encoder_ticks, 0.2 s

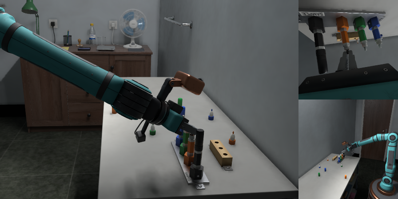R joints 23 -2 117 72 29 -87, 751 -178 120, 84 14 -52, -17 99 0, 5. Camera 379 -904 478, 30 90 -32, 95 -30 3
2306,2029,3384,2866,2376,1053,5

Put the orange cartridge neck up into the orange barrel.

2307,2028,3384,2866,2378,1054,20
